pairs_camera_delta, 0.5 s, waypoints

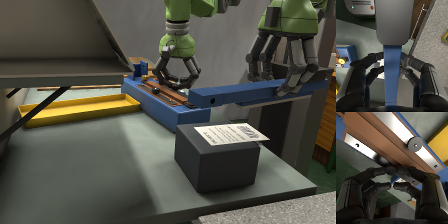R 25 -72 822, 1 87 49, -94 -16 30, 17, tips 18 -18 131, 18 15 131, -18 10 128, -18 -10 128. L 196 -47 535, -5 94 35, 51 32 -79, 29, tips 19 22 146, 18 -22 146, -18 -22 146, -18 22 146. Base. Camera 292, 5 -94 -35

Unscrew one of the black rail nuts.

R: position x=+10 y=+4 z=-8 rotation rx=-2.1 ry=+43.8 rz=+16.4 grip=+12 thumb thumb_x=+0 thumb_y=-7 thumb_z=+0 index index_x=+0 index_y=+7 index_z=+0 middle middle_x=+0 middle_y=+11 middle_z=+2 ring ring_x=+0 ring_y=-11 ring_z=+2 | L: position x=+0 y=-1 z=+0 grip=-15 thumb thumb_x=+0 thumb_y=-32 thumb_z=-15 index index_x=+1 index_y=+47 index_z=-31 middle middle_x=+1 middle_y=+46 middle_z=-30 ring ring_x=+1 ring_y=-45 ring_z=-26 | base forward=+0 left=+0 turn_left=+0.0
